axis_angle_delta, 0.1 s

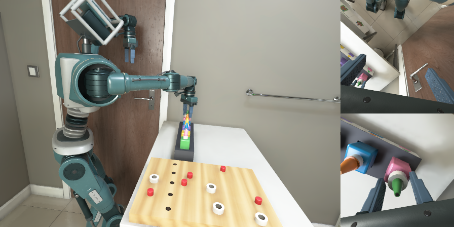R 592 -18 125, 0 0 -100, -9 100 0, 44. L 266 147 427, 0 0 -100, 0 100 0, 110. Base. Camera -46 -980 479, 45 84 -29, 89 -45 7

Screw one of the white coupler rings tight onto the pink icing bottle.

right position: 0.0 0.0 0.0; rotation: -0.01 0.01 1.00 2.7
base: 0.0 0.0 0.0
